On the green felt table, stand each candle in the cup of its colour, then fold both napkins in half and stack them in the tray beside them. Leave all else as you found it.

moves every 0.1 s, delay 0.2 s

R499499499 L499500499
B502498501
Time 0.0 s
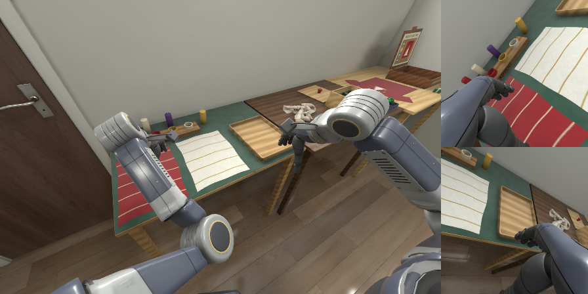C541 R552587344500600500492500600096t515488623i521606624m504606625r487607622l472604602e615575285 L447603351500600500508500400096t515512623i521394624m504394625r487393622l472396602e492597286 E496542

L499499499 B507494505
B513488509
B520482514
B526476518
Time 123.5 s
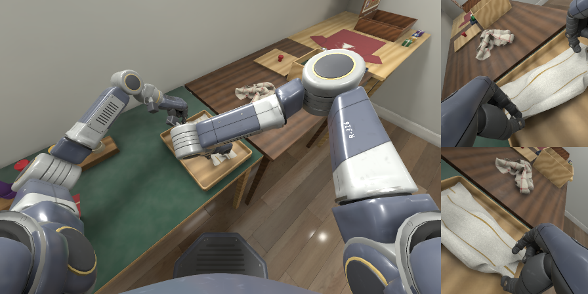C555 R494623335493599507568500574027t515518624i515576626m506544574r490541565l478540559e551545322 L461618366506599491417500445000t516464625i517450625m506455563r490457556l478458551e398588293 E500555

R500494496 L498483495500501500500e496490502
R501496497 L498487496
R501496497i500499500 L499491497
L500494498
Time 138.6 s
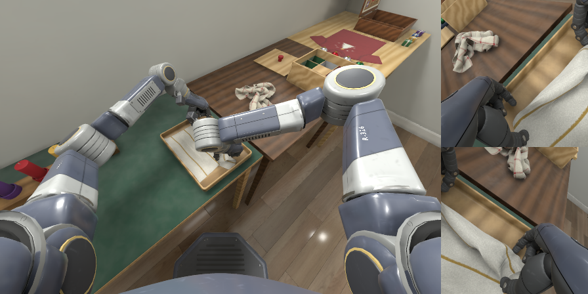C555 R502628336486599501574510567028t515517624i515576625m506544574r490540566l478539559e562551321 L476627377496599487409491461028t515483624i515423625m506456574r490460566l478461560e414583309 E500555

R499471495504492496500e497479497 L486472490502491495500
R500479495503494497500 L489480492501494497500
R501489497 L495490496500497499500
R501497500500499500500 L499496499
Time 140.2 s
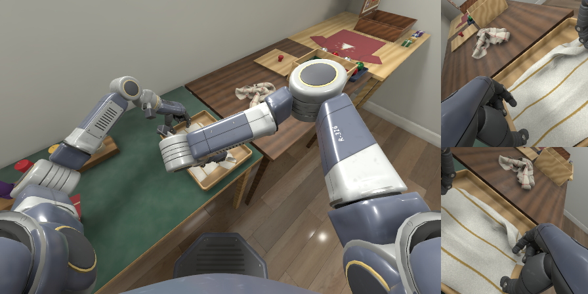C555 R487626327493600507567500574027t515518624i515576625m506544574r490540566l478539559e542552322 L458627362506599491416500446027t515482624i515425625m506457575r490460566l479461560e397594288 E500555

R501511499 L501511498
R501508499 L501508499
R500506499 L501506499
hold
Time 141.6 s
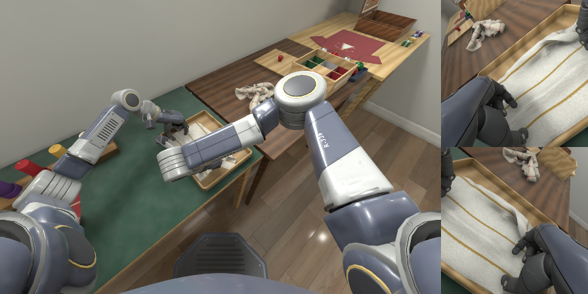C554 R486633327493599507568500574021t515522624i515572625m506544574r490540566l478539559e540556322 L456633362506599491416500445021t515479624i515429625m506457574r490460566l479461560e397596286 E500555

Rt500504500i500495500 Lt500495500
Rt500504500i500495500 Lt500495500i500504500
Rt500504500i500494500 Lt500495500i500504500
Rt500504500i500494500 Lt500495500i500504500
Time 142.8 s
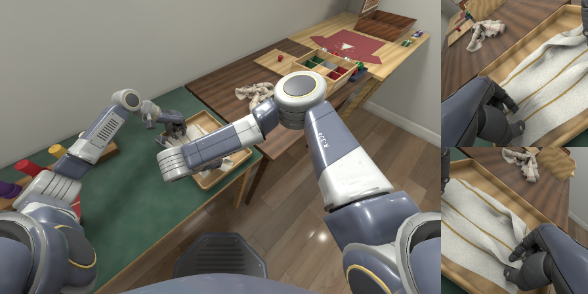C554 R486633327493599508568499574000t515535625i516557627m506544574r490540566l478539559e540556322 L456633362506599492416500445002t515466625i516442626m506457574r490460566l479461560e397596286 E500555

Rt500506500i501493498 Lt500495500i501506500
Rt500503499i500497499 Lt500495500i501507499
Rt501510497i502489497m500500499r500500499 Lt500494500i501507498
Rt501517494i503482493m500500497r500500497l501501498 Lt500493500
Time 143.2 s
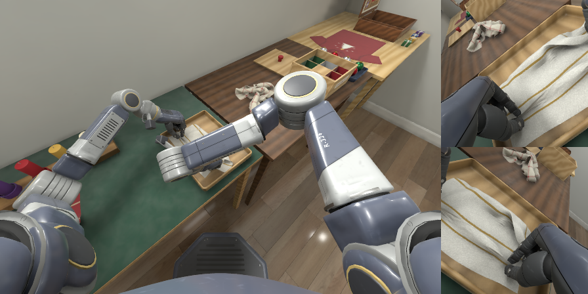C554 R486633327492599507568500574000t515538625i517552626m506544574r490540566l478539559e540556322 L456633362506599492416501445000t515462625i516446626m506457574r490460566l479461560e397596286 E500555

Rt502523491i504477490 Lt501490497i502510497l500500499
Rm500500497r500500497l501501497 Lt501483493i503518493m500500497r500500497l500500498
Rm500500497r500500497 Lt502476489i504525489l500500497
Rm500500497l500500498 Lt502476490m500500497r500500497
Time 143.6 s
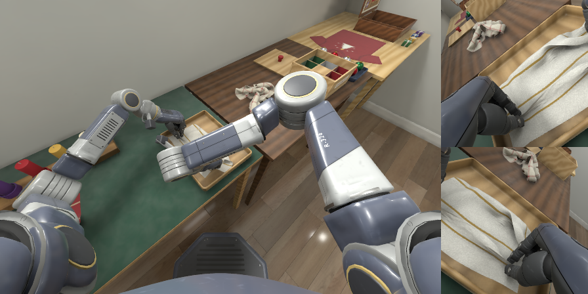C554 R486633327492599507568500574000t515538625i518551626m506544572r490540564l479540557e540556322 L456633362506599492416500445000t515461626i517447626m506457574r490460566l479461559e397596286 E500555

Ri504478490m500500497r500500497l500500498 Lm500500497r500500497l501499497
Rm500500497l500500498 Lm500500497r500500497
Rm500500497r500500497l500501498 Lm500500497r500500497l501499498
Rm500500497l500501498 Lm500500497r500500497l500500498
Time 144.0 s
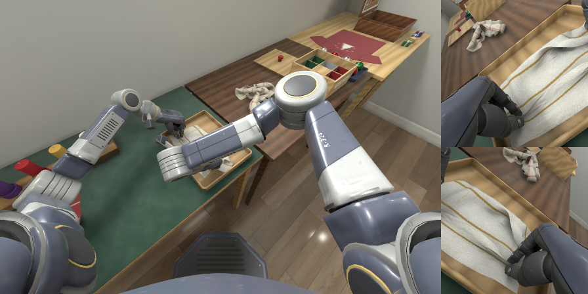C554 R486633327492599507568500574000t515538625i517551626m506544568r490540560l479540555e540556322 L456633362506599492416500445000t515461625i518448626m506457569r490460562l479461556e397596286 E500555

Rm500500497r500501498l500501498 Lm500500497l500500498
Rl500501498 Lm500500497r500499498l500500498
Rm500501498r499501499 Lr500499498l500499498
Rr499501499 Lm500499498
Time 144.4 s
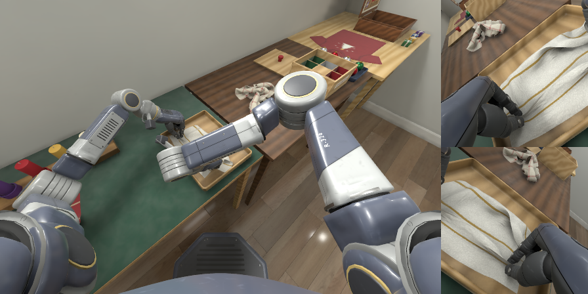C554 R486633327492599507568500574000t515538625i517551626m506544564r491541558l479541552e540556322 L456633362506599492416500445000t515461625i518448626m506457566r490460559l479460553e397596286 E500555

Lr499499499l500499499
Rr500501499 Lm500499499l500499499
Rr500501499 Lr499499499
Lr500498499
Rr500501499
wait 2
R501495499 L501495499
R500488499 L501488499
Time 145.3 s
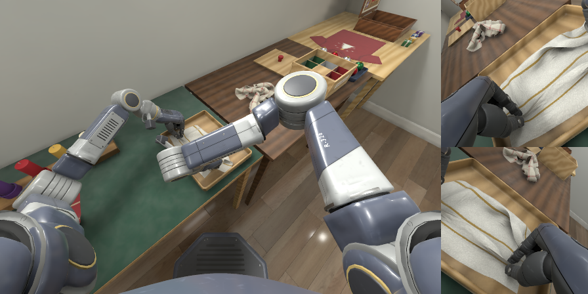C554 R486633327492599507568500574000t515538625i517551626m506545563r490543556l478542551e540556322 L456633362506599492416500445000t515461625i518448626m506455563r490457556l478458551e397596286 E500555

R500484499501500500500 L501484499i503523489e496491503
R501485498 L501485498
R501491498 L501490498
R501497499 L501496499
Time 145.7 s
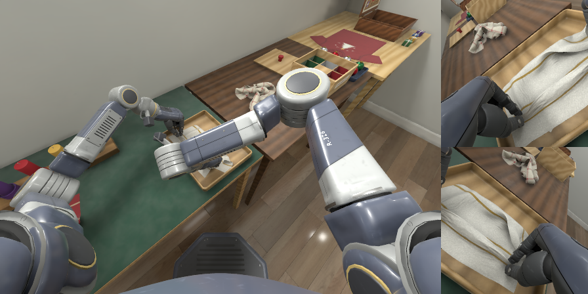C555 R486628326492599508568499574000t515538625i517551626m506545563r490543556l478542551e541553321 L457628361506599491416500445000t515460625i517448626m506455563r490457556l478458551e396593287 E500555

hold
hold
R504491501501500499500 L503491501501500499500
R507481504e507487500 L506481504502500498500
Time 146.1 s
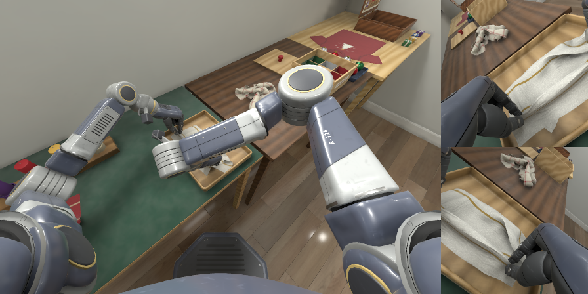C555 R486627326493599508568499574000t515538625i517551626m506545563r490543556l478542551e541552321 L457627361506599491416500445000t515460625i517448626m506455563r490457556l478458551e396593287 E500555

R511472508502501498500e509480499 L510472508502499497500
R516467511503501497500e512469497 L514466511502499497500
R520463514503500497500e517461494 L518462514502500497500
R523461516503500498500e524465493 L521461516502500497500
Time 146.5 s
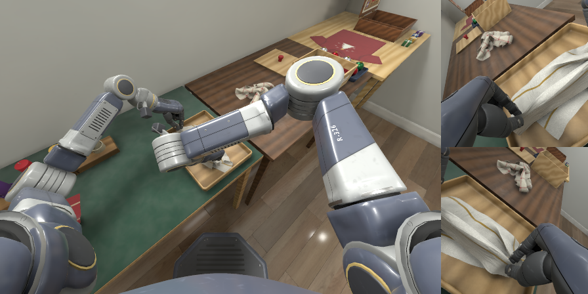C555 R489617329495599510568496573000t515538625i517551626m506545563r490543556l478542551e545543321 L460617364510599494417505445000t515460625i517448626m506455563r490457556l478458551e397589292 E500555

R526461518503499498500e529472492 L524460518502499496500
R528461520503499498500e532477491 L526460520502499496500
R528461521503499497500e534485492 L527460520502500497500
R528460520503499497500e533496494 L526460520502500497500
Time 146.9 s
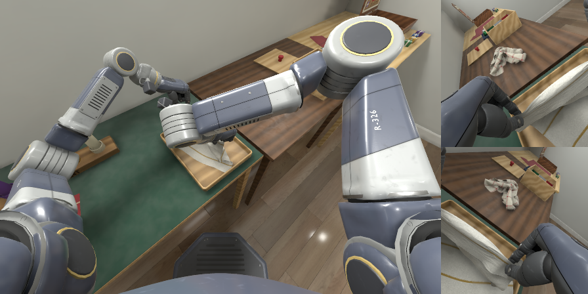C555 R500600337498599515567490574000t515538625i517551626m506545563r490543556l478542551e557529317 L469600373515599497418511444000t515460625i517448626m506455563r490457556l478458551e402579302 E500555

R528460520503499498500e533501494 L526460521502499496500
R528461521504499498500e531504494 L526460521503499496500
R528461521504500497500e527506495 L526460520503500497500
R528461520504500497500e524505494 L526460520502500497500
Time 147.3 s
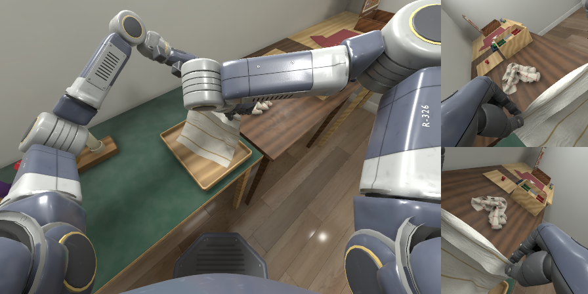C555 R512582347502598519565485574000t515538625i517551626m506545563r490543556l478542551e572528314 L481582382520598499419516444000t515460625i517448626m506455563r490457556l478458551e412567312 E500555

R528462520503499498500e522506494 L525462520502499497500
R526464518503499498500e518506495 L524464519502499497500
R520472514503500498500e512506497 L519471514502499497500
R513481509e507503498 L512481509502499498500
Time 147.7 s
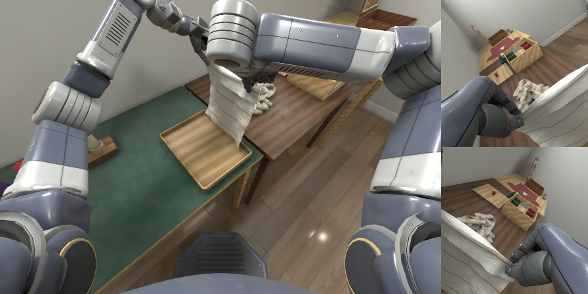C555 R524565357505597523564479574000t515538625i517551626m506545563r490543556l478542551e581530312 L492565392525597502420521444000t515460625i517448626m506455563r490457556l478458551e426554319 E500555

R506490504502500499500 L504491504
hold
L499500499
R500500499500500500500
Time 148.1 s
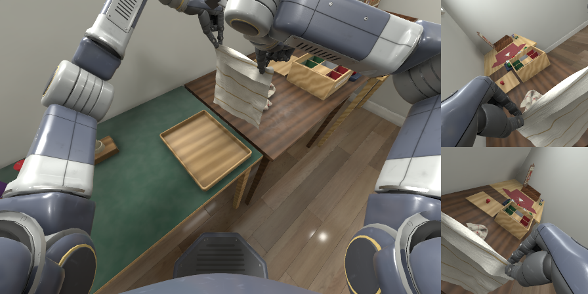C555 R529558361506596526564476573000t515538625i517551625m506545563r490543556l478542551e583531311 L497558396527596503421524444000t515460625i517448626m506455563r490457556l478458551e431550320 E500555

hold
hold
R500499498
hold
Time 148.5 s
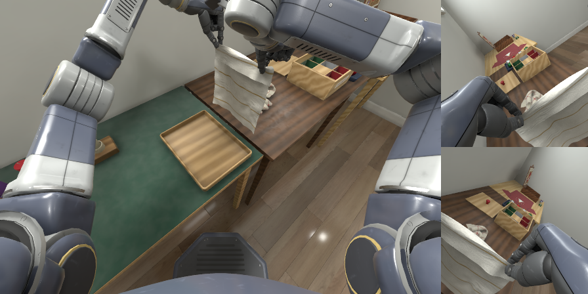C555 R529558361506596526564476573000t515538625i517551625m506545563r490543556l478542551e583531311 L497558396527596504421524444000t515460625i517448626m506455563r490457556l478458551e431550320 E500555

hold
hold
hold
hold
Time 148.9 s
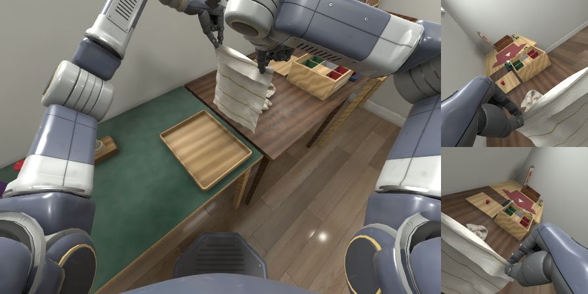C555 R529558361506596526564476573000t515538625i517551625m506545563r490543556l478542551e583531311 L497558396527596504421524444000t515460625i517448626m506455563r490457556l478458551e431550320 E500555

hold
hold
hold
hold
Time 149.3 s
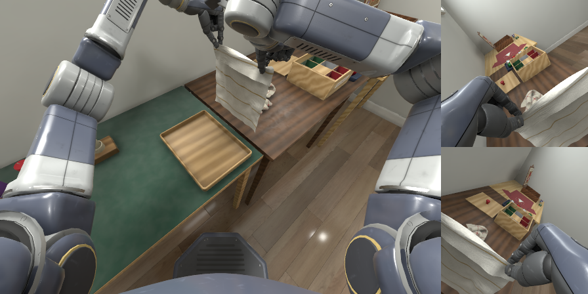C555 R529558361506596526564476573000t515538625i517551625m506545563r490543556l478542551e583531311 L497558396527596504421524444000t515460625i517448626m506455563r490457556l478458551e431550320 E500555

hold
hold
hold
hold
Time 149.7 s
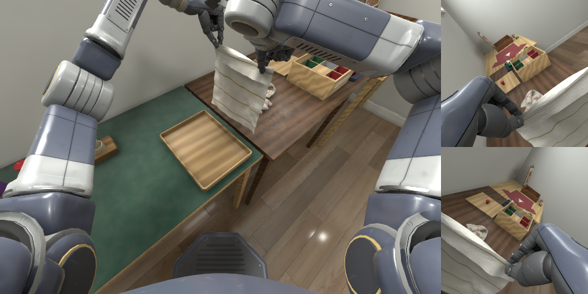C555 R529558361506596526564476573000t515538625i517551625m506545563r490543556l478542551e583531311 L497558396527596504421524444000t515460625i517448626m506455563r490457556l478458551e431550320 E500555

hold
hold
hold
hold
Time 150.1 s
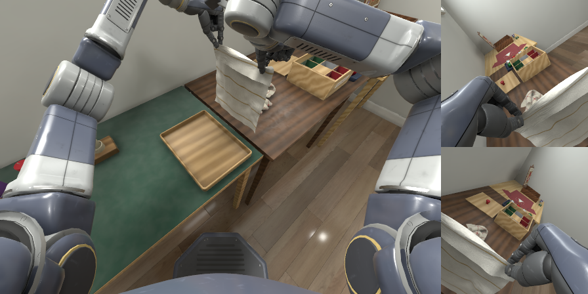C555 R529558361506596526564476573000t515538625i517551625m506545563r490543556l478542551e583531311 L497558396527596504421524444000t515460625i517448626m506455563r490457556l478458551e431550320 E500555

hold
hold
hold
hold
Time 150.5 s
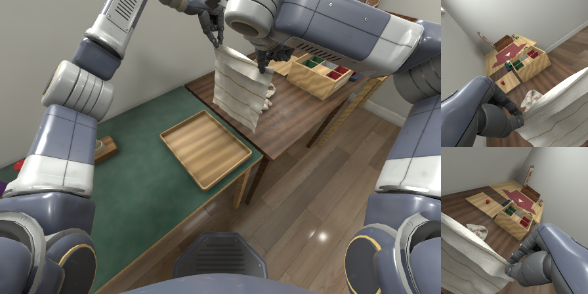C555 R529558361506596526564476573000t515538625i517551625m506545563r490543556l478542551e583531311 L497558396527596504421524444000t515460625i517448626m506455563r490457556l478458551e431550320 E500555

hold
hold
hold
hold
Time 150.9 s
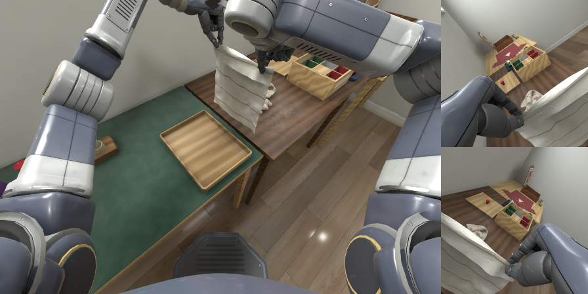C555 R529558361506596526564476573000t515538625i517551625m506545563r490543556l478542551e583531311 L497558396527596504421524444000t515460625i517448626m506455563r490457556l478458551e431550320 E500555

R497507495 L497507496500501500500
R493516491499501501500e497501502 L493516493500502501500
R488524487498501501500e494498502 L489525490499502502500
R485529483498501502500e492496502 L486532487498503502500
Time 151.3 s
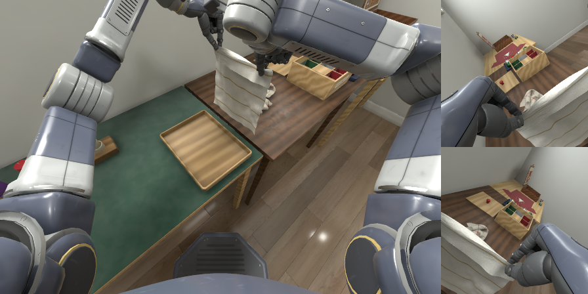C555 R527562359506597525564477573000t515538625i517551625m506545563r490543556l478542551e582531311 L496562394526596503420524445000t515460625i517448626m506455563r490457556l478458551e428553319 E500555

R483533481498501502500e489498504 L483535484498502502500
R481534480498501501500e486504508 L480536482499501503500
R479535479497500502500e481503508 L478536481499501503500
R478536478497500502500e479505509 L477536480499501503500
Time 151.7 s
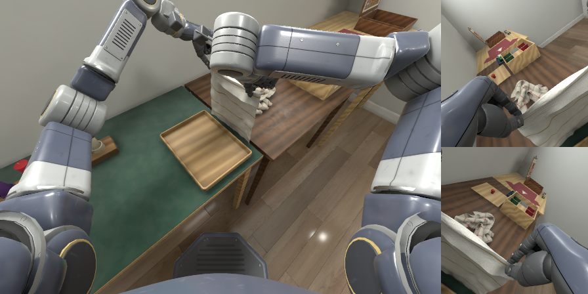C555 R520576352504597523566480573000t515538625i517551625m506545563r490543556l478542551e577531313 L489576388523597500417520447000t515460625i517448626m506455563r490457556l478458551e419564316 E500555

R478536478497500502500e476502508 L477537479499500503500
R478536478e475507509 L477537479499500503500
R478536477498500501500e473506508 L476536480499501503500
R478537477497499502500e472508507 L476536480499501503500
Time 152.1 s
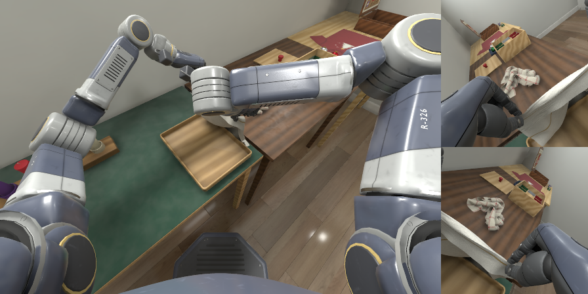C555 R510592343502598520566484573000t515538625i517551626m506545563r490543556l478542551e567533317 L479593379519598499416516447000t515460625i517448626m506455563r490457556l478458551e409576308 E500555

R478536478497499502500e472512507 L477536479499500503500
R478536477497500502500e468509505 L477536480498500503500
R478537477497500502500e468512504 L477536480
R478536478497499502500e471521504 L477535480499500503500
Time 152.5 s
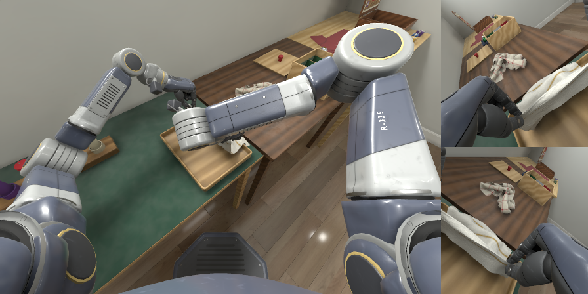C555 R500608334499599516566489574000t515538625i517551626m506545563r490543556l478542551e554536320 L469609370515599496416511448000t515460625i517448626m506455563r490457556l478458551e401586298 E500555

R479533479497499501500e473524503 L478533481499500503500
R480529480498500501500e474521501 L479529482499501503500
R482524481498500501500 L481523484
R484520483498500501500 L483518485500500502500
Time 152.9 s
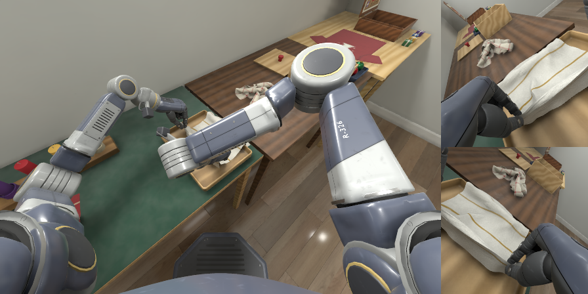C555 R491623325497599513566492575000t515538625i517551626m506545563r490543556l478542551e541545321 L460623362512599495415508448000t515460625i517448626m506455563r490457556l478458551e397595287 E500555

R488515486 L485514488
R491511489499499501500 L488511491499500501500e495502490
R495506493 L493506495e497499496
hold
